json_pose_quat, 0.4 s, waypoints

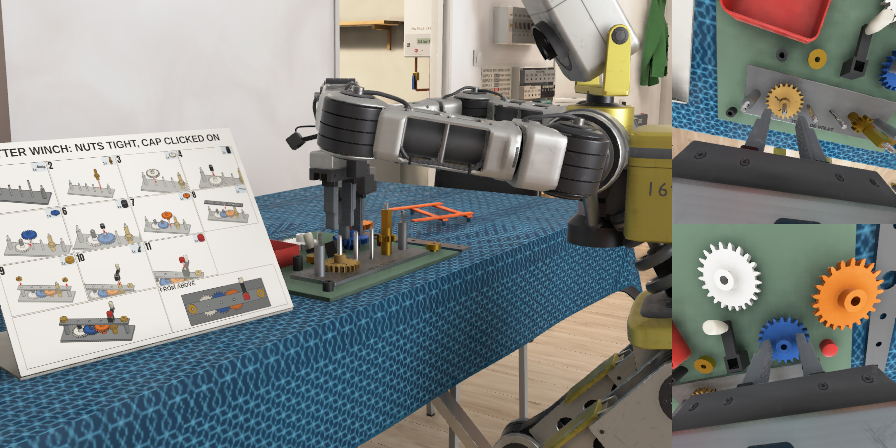R 505 -98 44, 0 0 -100, -22 -97 0, 34. L 445 94 101, 0 1 -100, -22 -98 -1, 35. Base. Camera -129 1415 367, 40 -90 -19, -92 -40 0
{"right": {"position": [0.505, -0.098, 0.044], "rotation": [0.001, -0.994, 0.112, 0.000], "gripper": 0.034}, "left": {"position": [0.445, 0.094, 0.101], "rotation": [0.006, -0.994, 0.111, -0.001], "gripper": 0.035}, "base": [0.000, 0.000, 0.000]}

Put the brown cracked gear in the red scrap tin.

{"left": {"position": [0.445, 0.093, 0.042], "rotation": [0.000, -0.994, 0.111, 0.001]}}
